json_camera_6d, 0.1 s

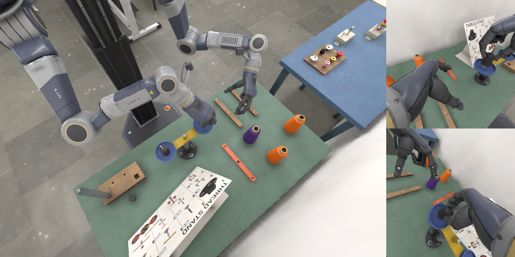R 40 -37 737, 4 39 92, 92 35 -19, 23, tips 15 29 124, 24 67 125, 6 66 125, -10 43 56, -22 42 51. L 169 -116 808, -55 53 64, -37 -85 38, 96, tips 15 11 124, 24 -103 125, 6 -104 125, -10 -40 66, -22 -39 60. Base. Camera 900, -1 -40 -92
{"right": {"position": [0.040, -0.037, 0.737], "rotation": [0.391, -0.855, 0.339, 0.919, 0.346, -0.189], "gripper": 0.023, "thumb": [0.015, 0.029, 0.124], "index": [0.024, 0.067, 0.125], "middle": [0.006, 0.066, 0.125], "ring": [-0.010, 0.043, 0.056], "little": [-0.022, 0.042, 0.051]}, "left": {"position": [0.169, -0.116, 0.808], "rotation": [-0.743, 0.030, -0.669, -0.375, -0.846, 0.378], "gripper": 0.096, "thumb": [0.015, 0.011, 0.124], "index": [0.024, -0.103, 0.125], "middle": [0.006, -0.104, 0.125], "ring": [-0.010, -0.040, 0.066], "little": [-0.022, -0.039, 0.060]}, "base": [0.000, 0.000, 0.000]}

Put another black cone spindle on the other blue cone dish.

{"right": {"position": [0.039, -0.036, 0.740], "rotation": [0.392, -0.855, 0.339, 0.919, 0.346, -0.189], "gripper": 0.007, "thumb": [0.018, 0.057, 0.113], "index": [0.021, 0.051, 0.120], "middle": [0.005, 0.051, 0.119], "ring": [-0.010, 0.043, 0.056], "little": [-0.022, 0.042, 0.051]}, "left": {"position": [0.169, -0.116, 0.808], "rotation": [-0.743, 0.031, -0.668, -0.375, -0.846, 0.378], "gripper": 0.096, "thumb": [0.015, 0.010, 0.124], "index": [0.024, -0.105, 0.125], "middle": [0.006, -0.105, 0.125], "ring": [-0.010, -0.040, 0.066], "little": [-0.021, -0.039, 0.060]}, "base": [0.000, 0.000, 0.000]}
